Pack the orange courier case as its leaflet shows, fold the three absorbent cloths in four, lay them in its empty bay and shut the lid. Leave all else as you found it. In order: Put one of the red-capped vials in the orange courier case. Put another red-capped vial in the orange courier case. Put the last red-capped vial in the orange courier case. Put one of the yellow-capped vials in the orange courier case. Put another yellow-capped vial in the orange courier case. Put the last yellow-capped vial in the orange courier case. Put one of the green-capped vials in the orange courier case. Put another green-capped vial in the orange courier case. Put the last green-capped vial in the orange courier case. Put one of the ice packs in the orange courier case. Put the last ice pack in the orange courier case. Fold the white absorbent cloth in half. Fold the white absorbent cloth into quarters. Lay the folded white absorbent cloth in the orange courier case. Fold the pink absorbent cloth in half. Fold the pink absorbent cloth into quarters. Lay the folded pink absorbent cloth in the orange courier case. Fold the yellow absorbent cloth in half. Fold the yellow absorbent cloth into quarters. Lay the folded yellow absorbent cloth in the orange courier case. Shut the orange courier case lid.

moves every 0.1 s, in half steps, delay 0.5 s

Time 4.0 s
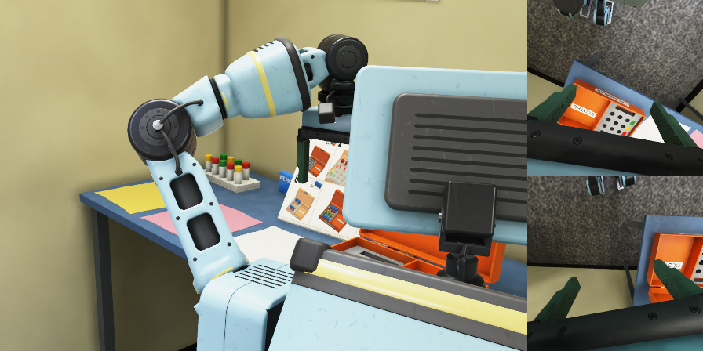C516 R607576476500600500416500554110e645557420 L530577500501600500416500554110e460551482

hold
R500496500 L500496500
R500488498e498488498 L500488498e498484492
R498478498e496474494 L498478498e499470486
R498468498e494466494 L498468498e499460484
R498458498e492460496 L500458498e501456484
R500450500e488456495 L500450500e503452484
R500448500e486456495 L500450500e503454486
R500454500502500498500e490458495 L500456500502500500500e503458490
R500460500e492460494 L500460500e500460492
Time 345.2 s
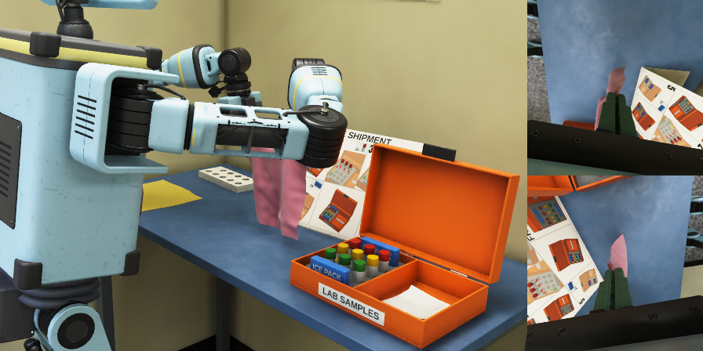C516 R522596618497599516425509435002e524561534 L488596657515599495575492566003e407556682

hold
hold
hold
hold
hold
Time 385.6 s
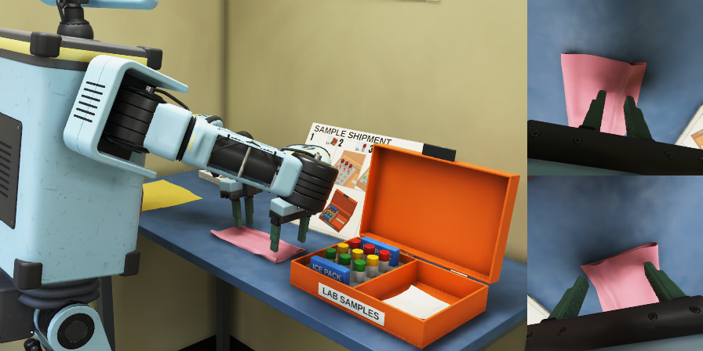C516 R515649611492599511424501435069e520582528 L487649644509599490575500566036e410581673

R476492495508534502500 L504492496498534500500
R474492494508534502500 L504492494498534500500
R474492494508534504500e501502482 L504492494498534500500
R476492497508532504500 L506492494498534500500
R476494499506532502500 L508494492498534500500
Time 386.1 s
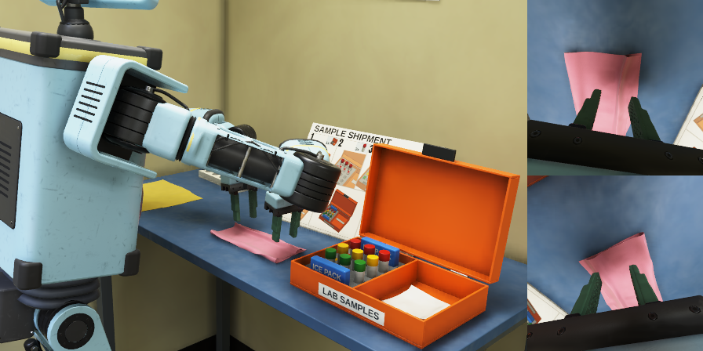C516 R511645611493598516414502449042e521582524 L488645643508599487585500552042e412579673

R474496500506534502500 L509496490498534500500
R474498504508534504500 L511498489498534500500
R474498506508534502500 L511500489498534500500
R476500507506534500500 L511500489500534500500
R479500509506534500500 L511500491500534500500
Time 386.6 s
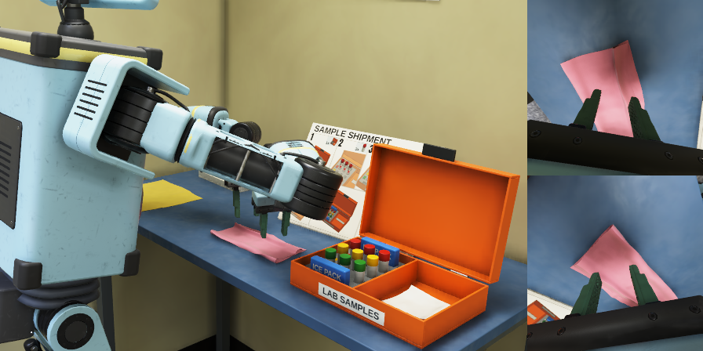C516 R504642609497597525402502479042e520584519 L490642641503599484598500522042e415577671

R479500511506534500500 L511502491500534500500
R481502511504534498500 L508502492500534500500e519490481
R481504511504534498500 L509502490500534500500
R479504513504534498500 L511502491500534500500
R479504515504534496500 L511506491500534500500
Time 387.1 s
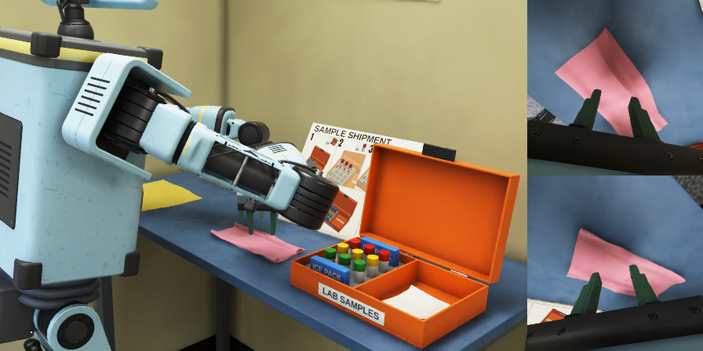C516 R497641611505595531401501512042e518589520 L493642638498598483599500488042e420577666

R479504515504534496500 L511504491500534500500
R479506517504534498500e482520535 L513504489500534500500
R479506517504534498500 L513504489500534500500
R481506515504530498500 L511506489500532500500
R483506513504526498500 L511504491500526500500
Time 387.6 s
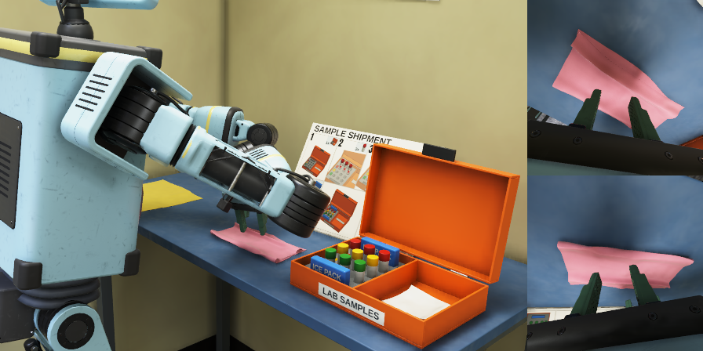C516 R492642614516593532410501544042e514595527 L495643636492598484590500457042e426575659

R487504511502520498500 L508504492500520500500
R492502508502514500500 L506502496500514500500
L502502498
hold
R500500500
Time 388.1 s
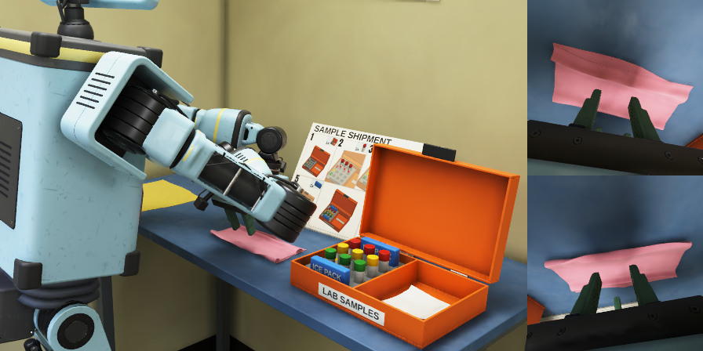C516 R486643618528592529428500569042e508601536 L499644633488598488572500430042e431575651

hold
R500502500 L502502500
R504510502500498500500 L506510504500498500500
R510518503500496500500 L510518507500494500500
R514524503500494500500 L512524507500494500500
R514524503500494498500 L512524509500494500500
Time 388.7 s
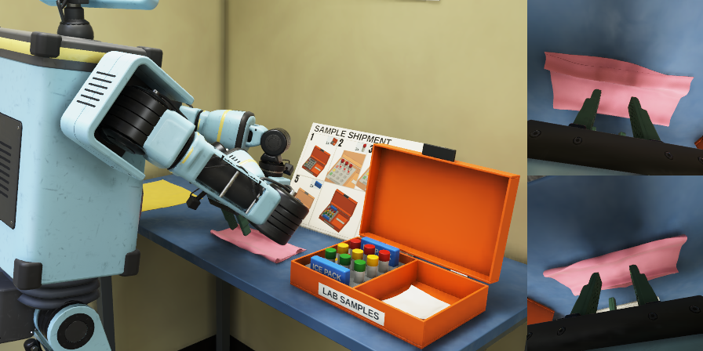C516 R485644620530591527434499575042e507602538 L500644632487598489566500425042e432575649

R508522502 L508522506
R502520500500498500500 L504518502500498498500
R500518498 L502518500
R500516498 L500518502
R498516498 L500516500
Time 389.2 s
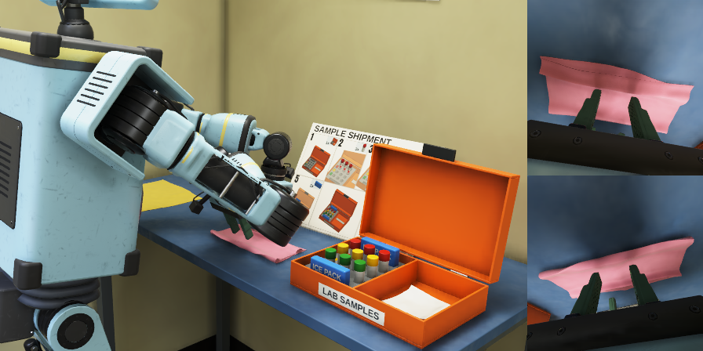C516 R487648620530591528432500573042e507603536 L502649633487598488569500427042e434577643

R498514498 L500516500
R500508500500500500497
R500504500500500500490
hold
R500504500498500500509
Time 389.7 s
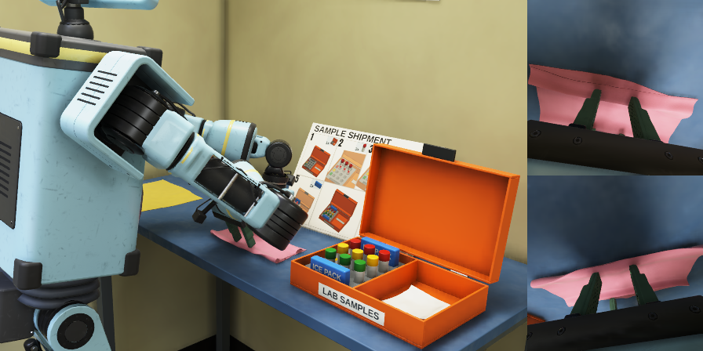C516 R488653620530591529431500572042e506605535 L502654634488598488570500428042e435579640

Re504494502 L500502500
hold
hold
hold
L500504500
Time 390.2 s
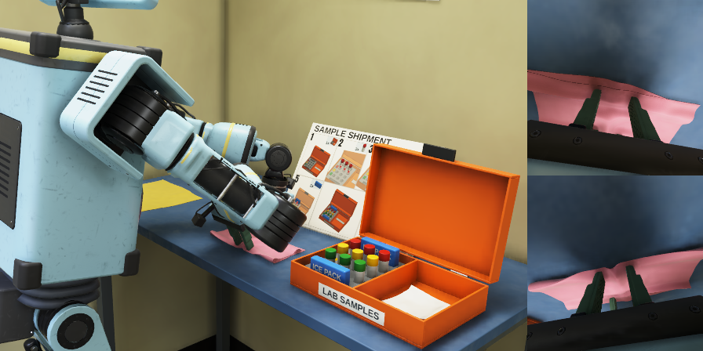C516 R488654620530591529431500572035e505605535 L502655634488599488570500428042e435579639

R500506498500500502493 L500504500500500502492
L500504500
R500506500498500500493 L500506500500500500500
L500506502500500500503
hold
R500506498500500500496 L500504500500500500493
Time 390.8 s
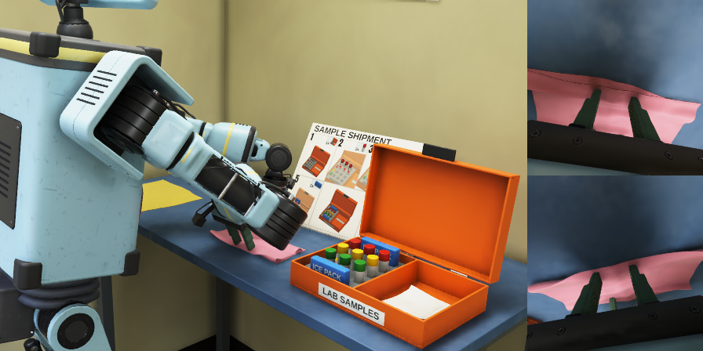C516 R488654620530591529431500572042e506604535 L503655634488598488570500428041e436579637

hold
hold
hold
R502506500498500500494 L500504502500500502495
hold
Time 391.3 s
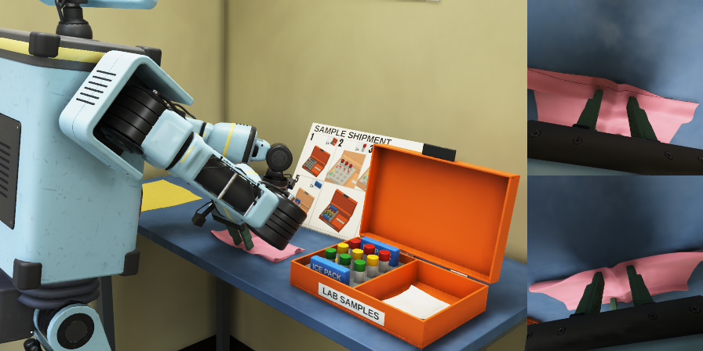C516 R487654620530591528431500572034e506604535 L503655634488598488569500428037e436579637

hold
hold
hold
hold
R502506498500500500493 L500506502502500500493
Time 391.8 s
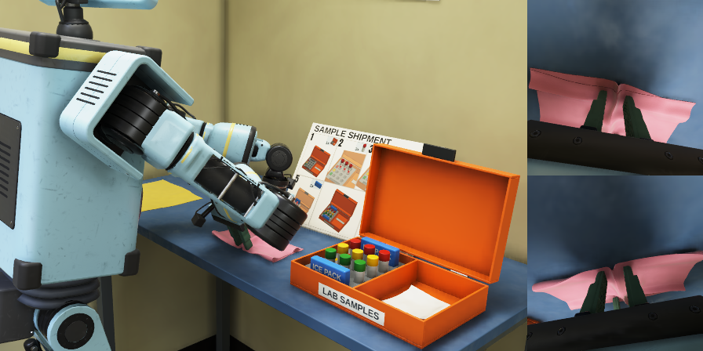C516 R487654620530591529431500572025e506604535 L503655634487598487569500428025e436579636

hold
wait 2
R500506500498500502494 L498504502500500500494
hold
R502506500498500500500
hold
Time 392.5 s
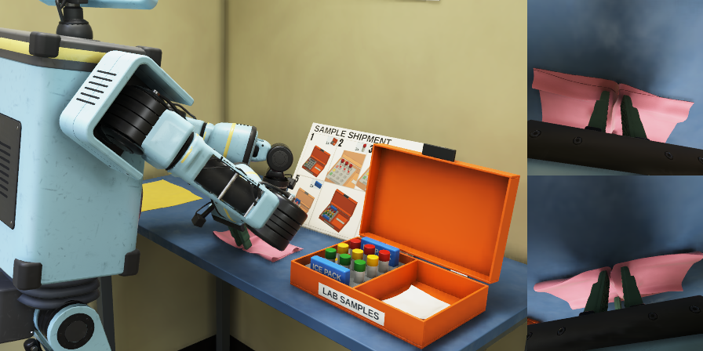C516 R487654620530591529431500572019e506604535 L503655634487599488569500428019e436579636

R500506498500500500494 L500506502500500500495
hold
R502506498498500500503
hold
R500506500498500500495
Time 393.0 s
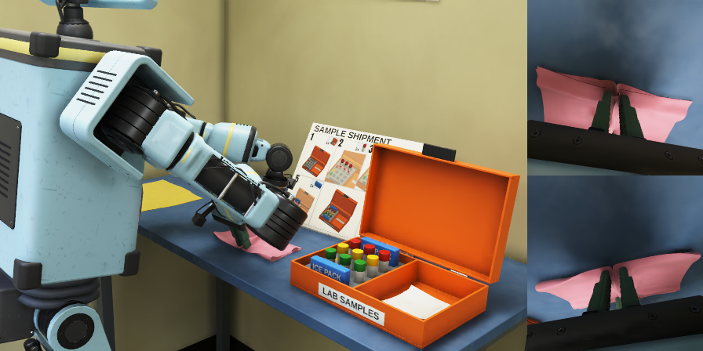C516 R487654620530591529431500572008e506604535 L503655634488599488569500428009e436579637

R500506500500500500495
hold
hold
hold
hold
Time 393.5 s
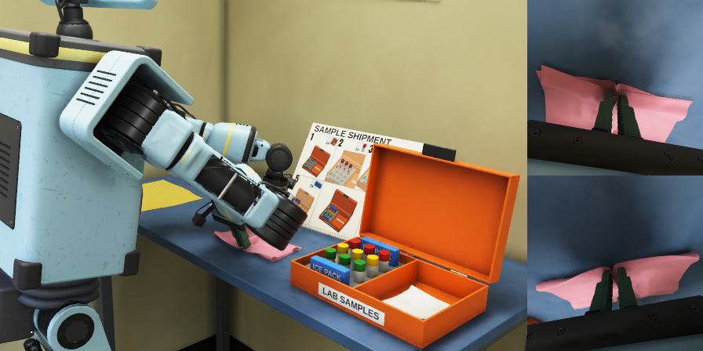C516 R487654620530591528430500572008e506604535 L503655634488599488569500428009e436579637

hold
hold
hold
hold
hold
hold
hold
R500506498498500502500
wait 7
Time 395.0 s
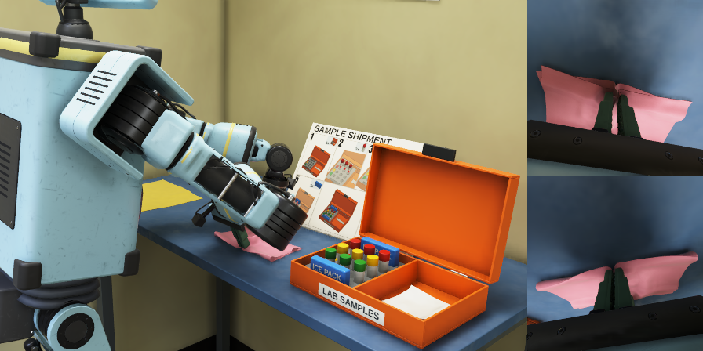C516 R487654620530591529430500572003e506604535 L503655634488599488569500428009e436579637

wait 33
R500498500 L498496500
R500490500 L498488502
R500482500 L500482502500498500495
R500480500 L500480500
R500482498 L498480498
R500486500 L500482500
R500492500
L500498498
hold
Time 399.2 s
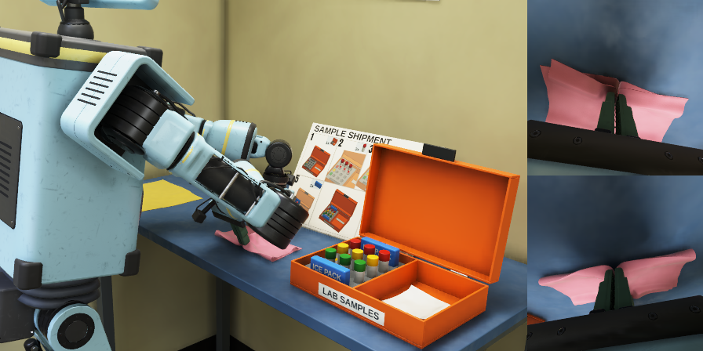C516 R488651620529591528430500572002e506603536 L503652634488599488570500429004e435578641

hold
hold
hold
L500504500
hold
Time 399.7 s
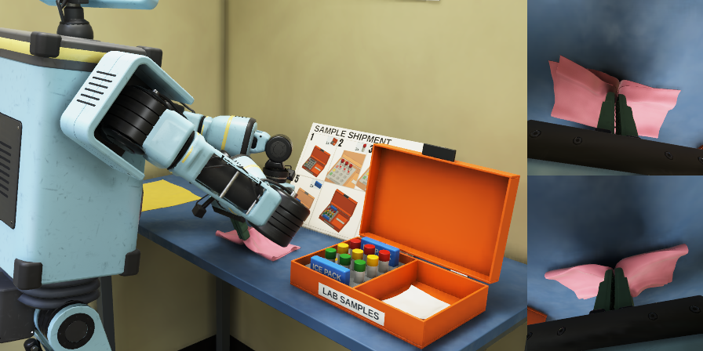C516 R488649620529591528430500572002e507603536 L503649634488599488570500429004e434577643

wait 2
R500486500 L498486500
R498468498 L498468498e499480522
R498452498 L498452498e499472524
R498446498 L496446498e497472524
R498444498 L496444498e499474524
R498444496 L496444498e499474520
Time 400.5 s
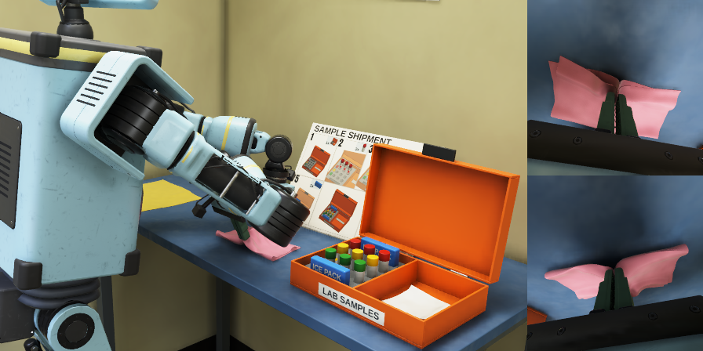C516 R487649620529591528430500572002e507602536 L503649634488599488570500429004e434577644

R498446492500498500500 L494446494500498502500e497476520
R499448488500492500500 L492448494500494500500
R499458484500482498500 L490458491500484498500
R501462482502474498500 L489462489502472498500
R501468476500468498500e526470463 L485468485502468498500
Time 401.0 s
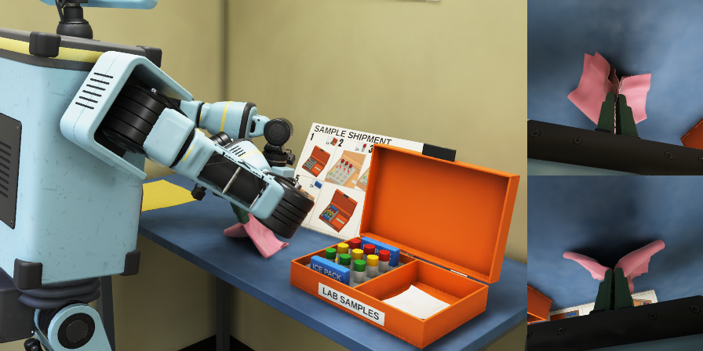C516 R487634619529591528430500572002e510597538 L502635634488599488570500429004e433569651

R502472472500466496500 L483474483502466498500
R504476470502466496500 L483478483500464498500
R504478470502466498500 L481480481500466496500
R504480470500464498500 L481482477500466496500
R506484470500464496500 L483484477500464498500e487490517
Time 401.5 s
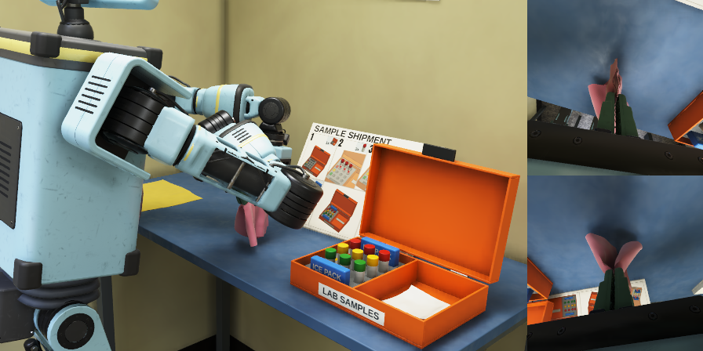C516 R487622615525591534420500560002e515591533 L499622631491599488580500440004e429564659

R506486470500466496500 L483486477500464498500
R506486470500466498500 L483486475502466496500
R506488470500466498500 L484488473500466496500
R506488470500466496500 L484488471500464496500
R506488470498464496500 L482488469500464496500
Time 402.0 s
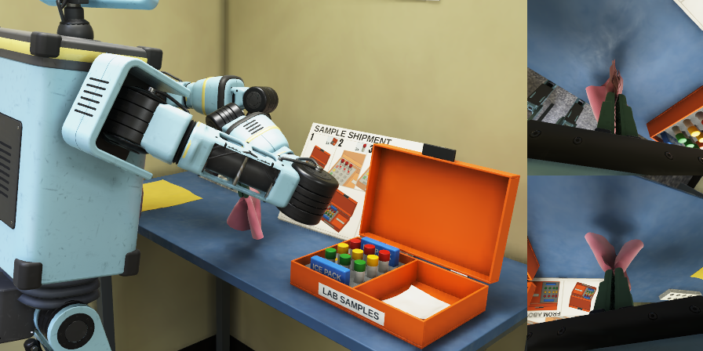C516 R488615607516590542405503530002e520584519 L494616625499599486595497470004e424563665

R506488470498464496500 L482490469500466496500
R508488470500466496500 L482490467500466496500
R508490468500466496500 L482490465500464496500
R508492470498466496500 L484490465498464496500
R508492472498466496500 L486492465498466496500
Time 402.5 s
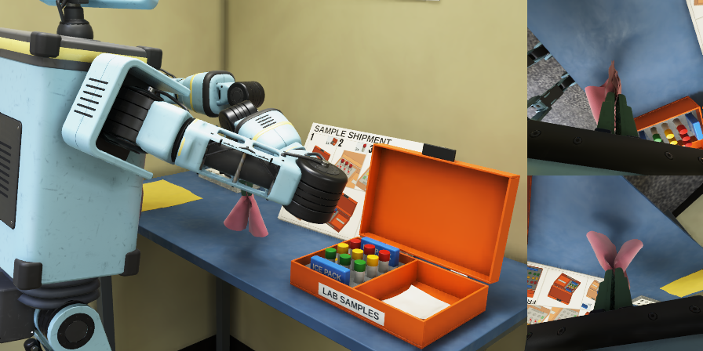C516 R489612599504589545400506497002e521578505 L490613618507599488600494504004e422562668

R507494476498464496500 L486494465498466498500e508494492
R505494476498464496500 L486494465498466498500
R505496478498468498500 L488494467498468496500
R505496480498472498500 L490496471498472496500
R503496484498480498500 L491498477498478498500
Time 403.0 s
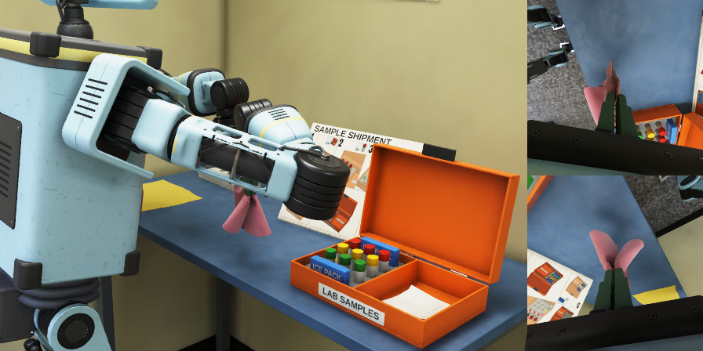C516 R491609590493589544407510464002e520572493 L485610608515599491593490536004e422562668

R503498490498488498500 L493498486500486500500
R502500496498494498500 L496498494500494500500
hold
R500500500
hold
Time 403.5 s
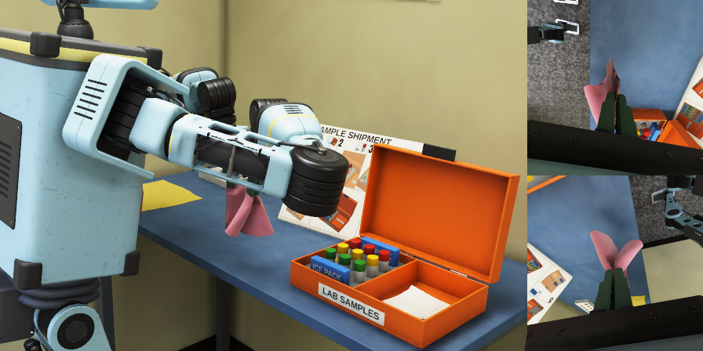C516 R493607584483590539422512438002e519569488 L481608600520598494578488562004e425562665

hold
hold
L500500500
hold
L500498500
